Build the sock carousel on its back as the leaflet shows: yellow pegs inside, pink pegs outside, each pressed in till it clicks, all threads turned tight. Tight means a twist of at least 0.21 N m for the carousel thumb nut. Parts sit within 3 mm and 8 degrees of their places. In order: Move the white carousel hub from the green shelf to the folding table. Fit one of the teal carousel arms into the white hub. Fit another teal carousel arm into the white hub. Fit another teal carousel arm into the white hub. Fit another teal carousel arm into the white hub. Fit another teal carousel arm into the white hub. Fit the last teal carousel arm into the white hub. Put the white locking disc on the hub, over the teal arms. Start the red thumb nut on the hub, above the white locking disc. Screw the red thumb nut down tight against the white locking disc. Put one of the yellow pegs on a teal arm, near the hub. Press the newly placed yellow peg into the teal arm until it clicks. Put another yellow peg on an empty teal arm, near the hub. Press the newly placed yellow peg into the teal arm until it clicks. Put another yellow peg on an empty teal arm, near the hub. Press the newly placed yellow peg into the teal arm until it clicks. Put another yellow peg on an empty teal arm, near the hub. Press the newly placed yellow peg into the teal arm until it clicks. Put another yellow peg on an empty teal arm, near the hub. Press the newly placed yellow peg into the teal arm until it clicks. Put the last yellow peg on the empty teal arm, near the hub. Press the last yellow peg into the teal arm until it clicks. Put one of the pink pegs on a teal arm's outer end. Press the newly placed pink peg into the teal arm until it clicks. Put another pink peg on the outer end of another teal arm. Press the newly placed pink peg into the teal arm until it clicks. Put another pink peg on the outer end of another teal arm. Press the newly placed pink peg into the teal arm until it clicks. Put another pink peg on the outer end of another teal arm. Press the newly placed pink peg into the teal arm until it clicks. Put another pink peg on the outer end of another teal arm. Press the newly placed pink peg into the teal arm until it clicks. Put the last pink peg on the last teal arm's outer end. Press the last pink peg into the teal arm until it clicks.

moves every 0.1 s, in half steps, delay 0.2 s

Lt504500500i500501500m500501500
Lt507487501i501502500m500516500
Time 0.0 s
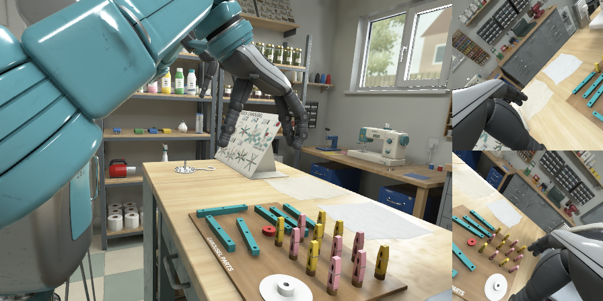C511 R512517352500600500596500527096t515488623i521606624m504606625e463508289 L495499454500600500404500472096t515512623i521394624m504394625e431476503

Lt505477503i501516504m500522501
Lt502474502i500522504m499517502
Lt501478500i500521503m500521497
Li500511501m500521496
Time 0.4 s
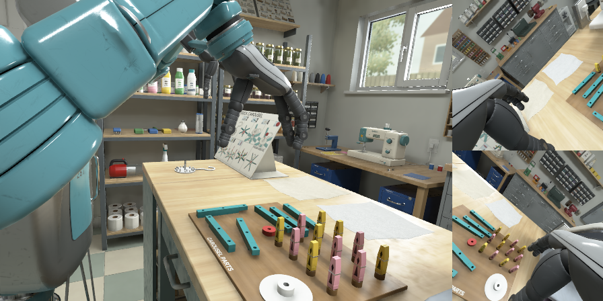C511 R512517352500600500596500527096t515488623i521606624m504606625e463508289 L495499454500600500404500472067t521492626i522408628m504413626e431476503

Li500506500m501520495
Li500504499m501519492
Lm501518491
Li500503499m500517490
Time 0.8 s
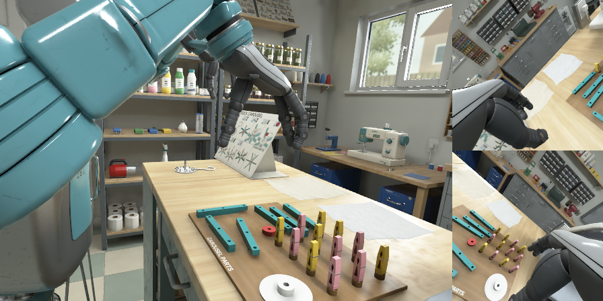C511 R512517352500600500596500527096t515488623i521606624m504606625e463508289 L495499454500600500404500472035t522479625i522421628m505437621e431476503

Li499505498m500515488
Li499505498m501514487
Li500504498m501513486
Lm500511486
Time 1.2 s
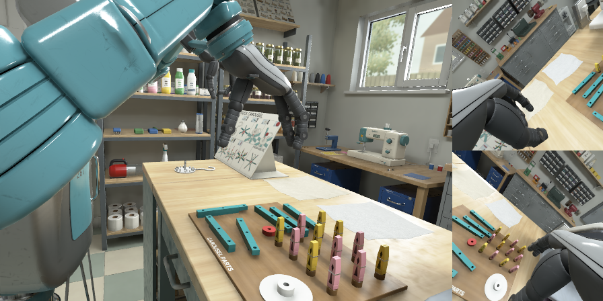C511 R512517352500600500596500527096t515488623i521606624m504606625e463508289 L495499454500600500404500472021t522479625i521427626m505458606e431476503

Re496496496 Lm500508487
Re490482492 Lm500504489
Re484476490 Lm500501492e500500500
Re484478492 Lm500499494
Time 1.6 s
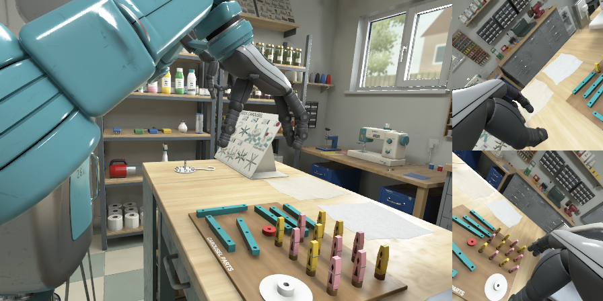C511 R512517352500600500596500527096t515488623i521606624m504606625e462506289 L495499454500600500404500473015t522479625i521429625m505470589e431476503

Re486480494 Lm500498494
Re486480494 Lm500498494
Re484476494 Lm500498494
Re484476494 Lm500498495
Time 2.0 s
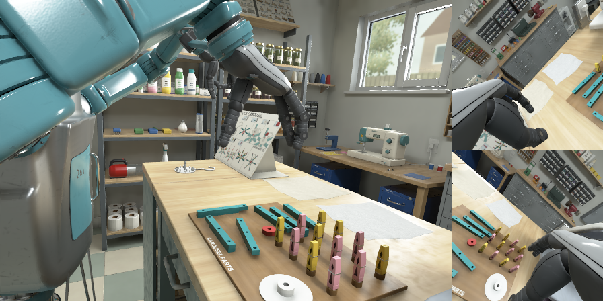C511 R512517352500600500596500527096t515488623i521606624m504606625e459502287 L495499454500600500404500472016t522479625i521429625m505468581e431476503

hold
hold
hold
R514522544500492500500t500505501i500495501m500495500 L482532540500518500500
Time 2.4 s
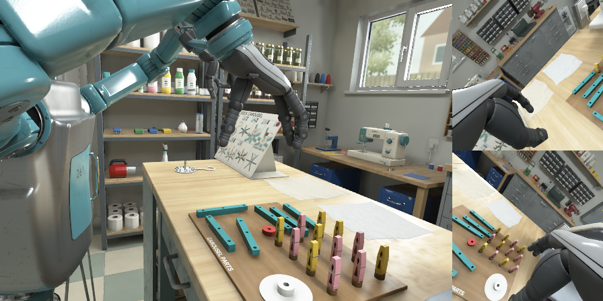C511 R512517352500600500596500527096t515488623i521606624m504606625e457499286 L495499454500600500404500472017t522479625i521429625m505466576e431476503

R529542586500484500500t500510501i500490501m500489500e544482542 L465562578500536500500
R535550608500480500500t500511501i500488501m500488500 L459576602498544500500
R533548606500480500500t500513500i500488500m500488500 L459576598498544500500
R533550602500480498500t500512500i500489500m500488500 L457574590500544500500
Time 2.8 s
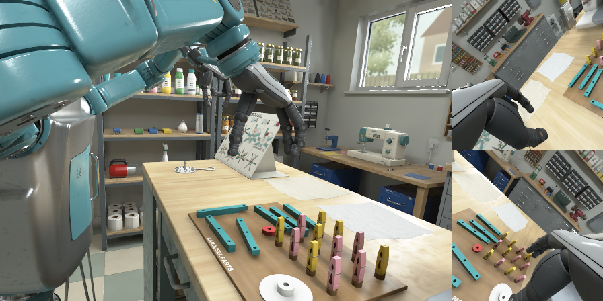C511 R517524367499600500593501536084t515497624i521596626m504597625e464496294 L489509468500600500400500494017t522479625i521429625m505466576e421488519

R533550602502480498500t500512500i500489500m500488500 L459574592500544502500
R533550606502480500500t500513500i500489500m500488500e551502572 L459574596500544502500e406560551
R531548598500480500500t500512500i500489500m500488500 L459574596500544500500e408550535
R518530560t500510500i500488500m500488500 L459574594500544500500e414544525
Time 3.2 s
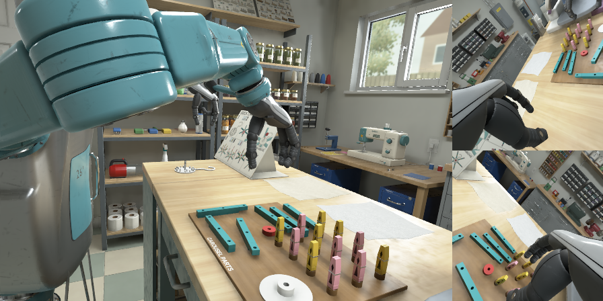C511 R524535389499600500587501550056t515511624i521582626m504582625e476496309 L480525488500600500404500526017t522479625i521429625m505466576e402503533

R506510520502496498500t500509500i500488500m500488500 L459574592500544500500
Rt500509500i500494500m500495500 L459572592502544500500
Rt500503500i500495500m500495500 L459574594502544500500
R502500502t500503500 L459576594500544502500
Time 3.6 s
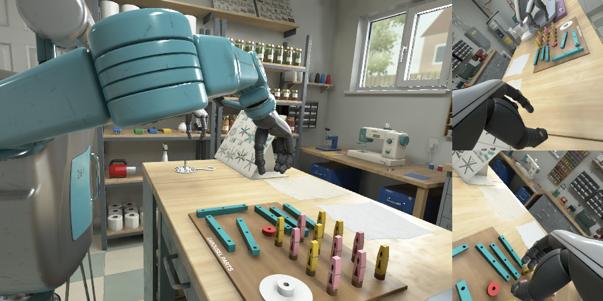C511 R526538396500600500584500554030t515523625i521568626m504569625e480497315 L471541508500600500417501556017t522479625i521429625m505466576e385512537

Ri500497499m500498499 L459574594500544500500
Rt501509498i500493498m500497499 L459574594502544500500
Rt500502500i500499500m500499500 L463568586502542500500
Rt500507498i500496499m500498499 L476544554502526500500
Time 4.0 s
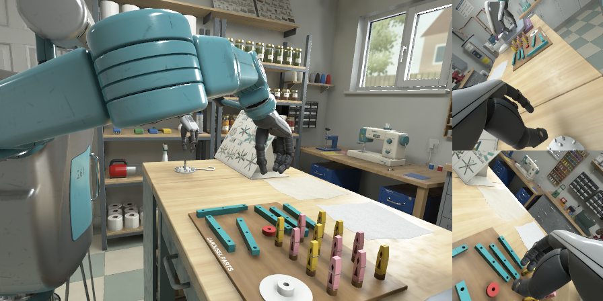C511 R526538396500600500584500555023t515527624i521564625m504566625e480497315 L462558528500600499439501579017t522479625i521429625m505466576e380516537

Rt499498501i500503501m500501501
hold
Rm500501501
R500500500i500502500 L502502500
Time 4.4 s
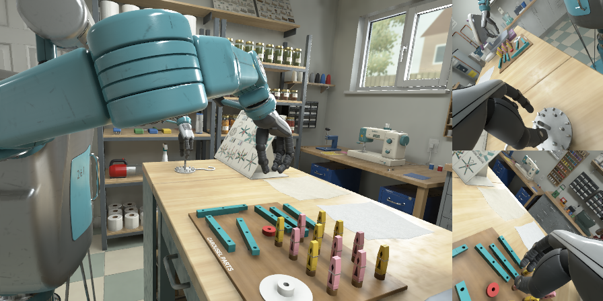C511 R526538396500600500584500555021t515529624i521564625m504566625e480497315 L458563535500600500448501586017t522479625i521429625m505466576e382518537

Ri500501500 L504510500
L506520498
L506526498
L502528500
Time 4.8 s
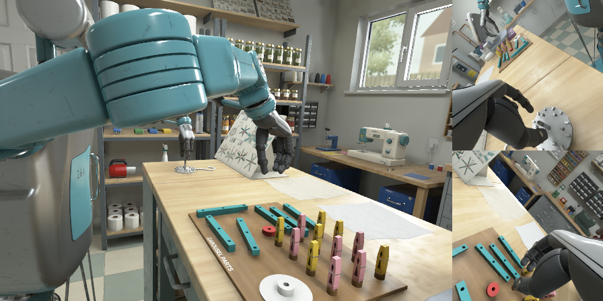C511 R526538396500600500584500555023t515528625i521566625m504566626e480497315 L459565535500600500448500586017t522479625i521429625m505466576e383518537

L500528500
L500526500
L500516500
hold
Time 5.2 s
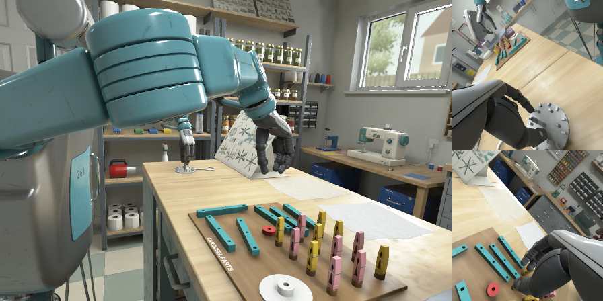C511 R526538396500600500584500555023t515528625i521566625m504566626e480497315 L459571535500600500448500586017t522479625i521429625m505466576e383519537

hold
hold
Lt498491501i501505501
hold
Lt499490500
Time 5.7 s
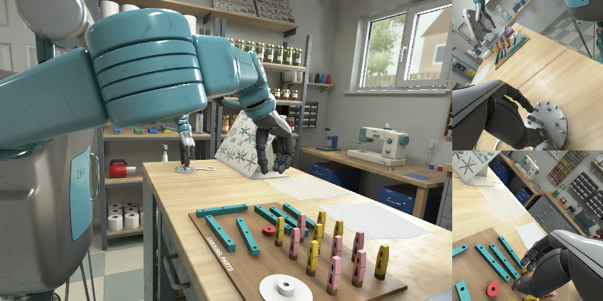C511 R526538396500600500584500554023t515528625i521566625m504566626e480497315 L459572535500600500448500586015t522478625i522430625m505466576e383520537

Lt501488499i500505500
Li499505500
Li499505500
Li499505500
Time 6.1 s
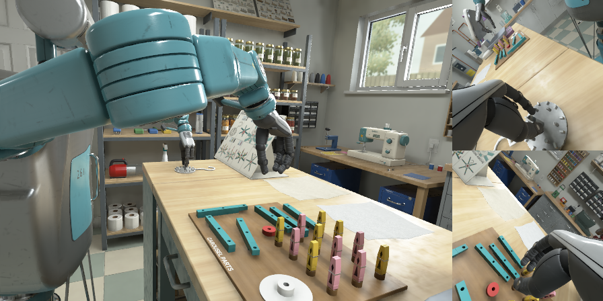C511 R526538396500600500584500555023t515528625i521566625m504566626e480497315 L459572535500600500448500586000t521464625i522436626m505466576e383520537

Li500505500
Li500505500
Li500506499
Li499507499
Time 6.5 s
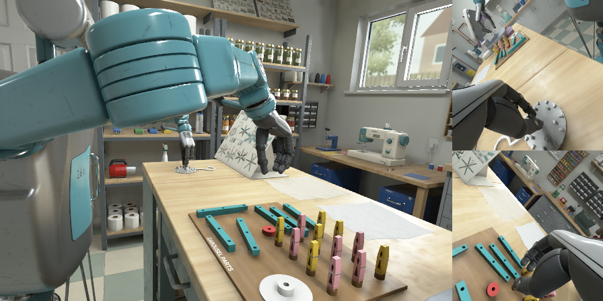C511 R526538396500600500584500555023t515528625i521566625m504566626e480497315 L459572535500600500448500586000t522462625i522441626m505466576e383520537

Lt499499499i499508498
L500498500t499497499
L502482498t501495498
L504464492500496500500t502492497
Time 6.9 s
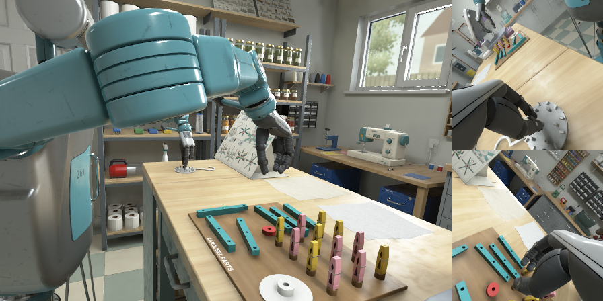C511 R526538396500600500584500555023t515528625i521566625m504566626e480497315 L459572535500600500448500586000t521464625i521445626m505466576e383520537

L514462472500480500500t502489497
L524468452500462500500
L530482440500452500500e476488500
L532494434500450500500e484488500
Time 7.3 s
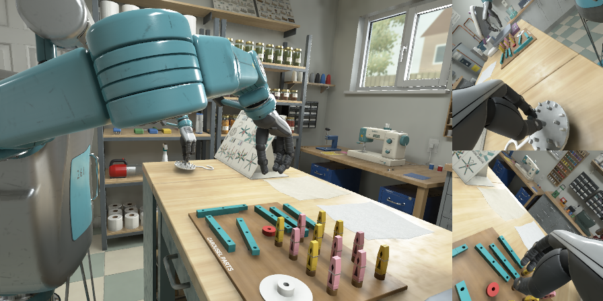C511 R526538396500600500584500555023t515528625i521566625m504566626e480497315 L462565530500600500436500577000t522462625i521444627m505466576e380518537

L532498434500448500500
L532500434500448500500
L532500434498450500500
L530500434498450498500
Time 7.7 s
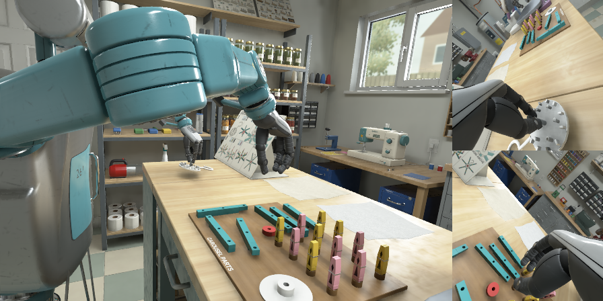C511 R526538396500600500584500554023t515528625i521566625m504566626e480497315 L469564516499600501412498548000t522461625i521443627m505466576e379516537

L530500434500448498500
L532498434500448500500
L534498434498450500500
L532500436498448498500
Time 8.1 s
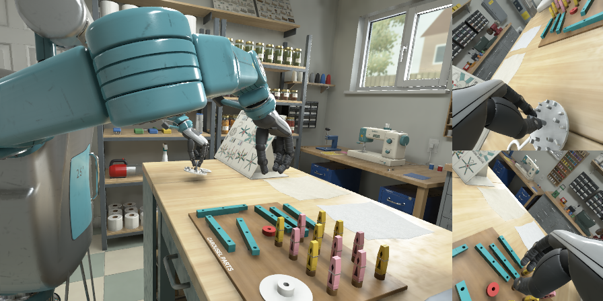C511 R526538396500600500584500554023t515528625i521566625m504566626e480497315 L476564501499600501401499513000t522461625i521443627m505466576e388517537

L532500436500448498500e590498479
L532500436500448500500
L532506436500450500500
L528516442500456498500
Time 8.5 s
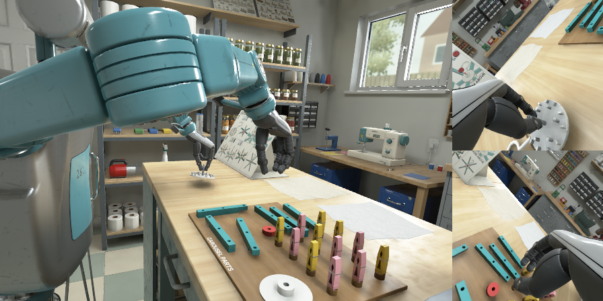C511 R526538396500600500584500554023t515528625i521566625m504566626e480497315 L483564487499600500403499475000t522461625i521443627m505466576e407517533

L518528462500470500500
L508536482500486500500
L502530494500496500500
L500518500
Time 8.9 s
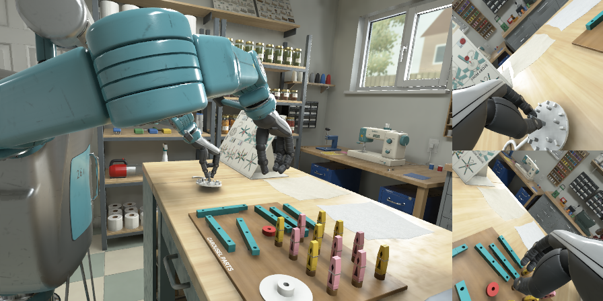C511 R526538396500600500584500554023t515528625i521566625m504566626e480497315 L487569479500600500412500453000t522461625i521443627m505466576e421521526

L500508500t499501500
Lt498501500
hold
Lt500497499
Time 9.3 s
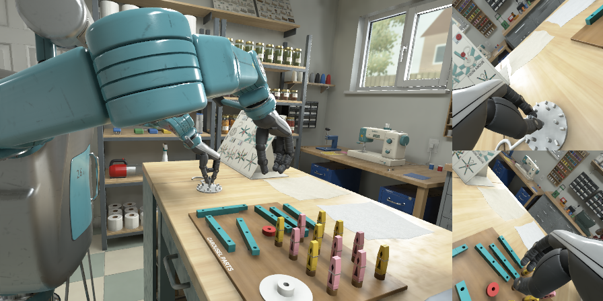C511 R526538396500600500584500555023t515528625i521566625m504566626e480497315 L487572478500600500412500453000t521464625i521445626m505466576e421522526

Lt500495499
Lt499500501i500496501m500499500
Lt500517502i499479503m500497500
Lt497533501i497460501m501494499
Lt495543497i497460498m501493499
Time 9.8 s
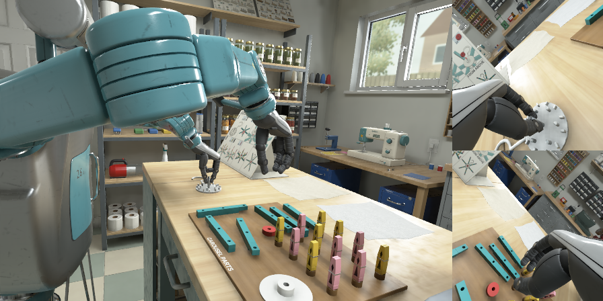C511 R526538396500600500584500554023t515528625i521566625m504566626e480497315 L487572478500600500412500453001t521468626i521440627m505465576e421522526

Lt495533496i495469495m500494499
Lt497519496
Lm500498500
hold
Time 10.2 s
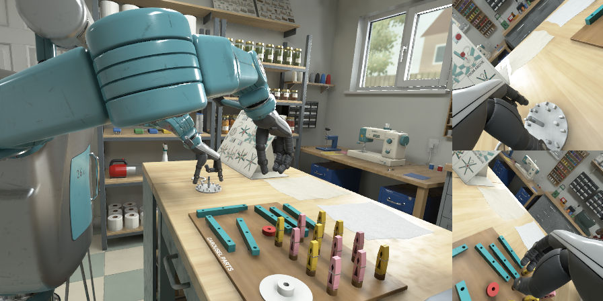C511 R526538396500600500584500554023t515528625i521566625m504566626e480497315 L487572478500600500412500453067t516510624i516399625m506457574e421522526

R494504500 L498494500t500497501i500503501
R458522502500506500500 L494462498500506500500t500491501i500509501e494476506
R420542505500514500500 L486432494500518500500t500489501i500512501e484462512
R402548505500516500500 L470436486500538500500t500488500i500511497e466468520
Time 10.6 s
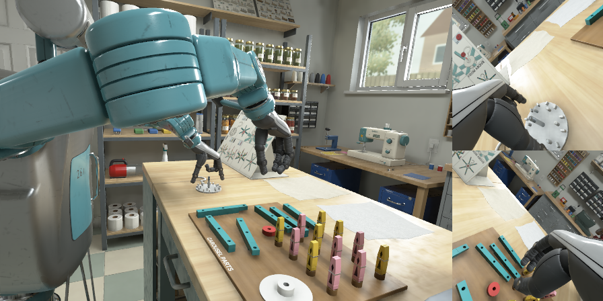C511 R523540397500600500585500553023t515528625i521566625m504566626e479497314 L487569478500600500411500454065t516508624i515401626m506456575e420520526

R402552505500516500500 L456458482500554500500t500491497i500509491e448480528
R414554505500514502500 L450476480500562500500t500490491i500507491
R430556505500512502500 L450482478500564500500t500494492i500504492
R452558502500508502500 L450488478500564502500t499497494i499502494
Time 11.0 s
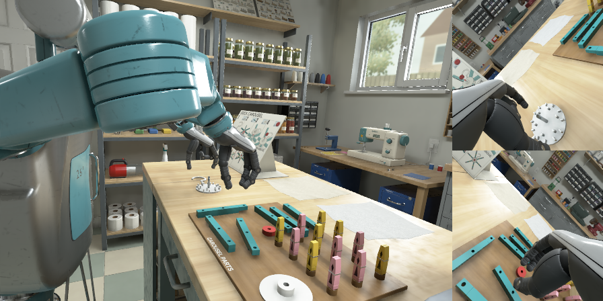C511 R502551397500600500590500543023t515528625i521566625m504566626e479499313 L478558475500600500401500489043t516494622i516416618m506456575e410515531

R474558502 L450490478498564502500t500498497i499500500
R490558500 L450492478498564500500t500493498i501505499m500500499
R498552500 L450492478498564500500t500498496i501501499m500500499
R500532500e504512504 L450490478500564502500t500496499i501505498
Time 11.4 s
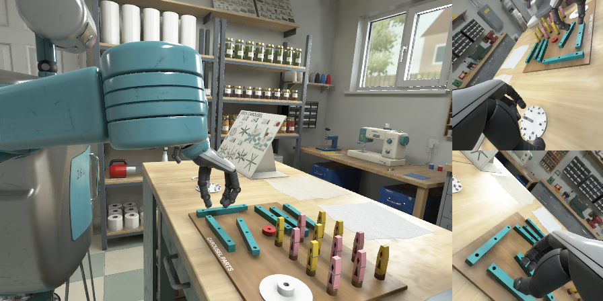C511 R496564398500600500592500540023t515528625i521566625m504566626e482505315 L467556470500600500407500536037t516489615i515418615m506456574e399515535

L454490480500560502500t501491499i501509498m500500497e476494506
L472494488498538500500t499502499i499498500m500500501
L490498496t499504498i499495500
R500502500 L498502500500502502500m500500502
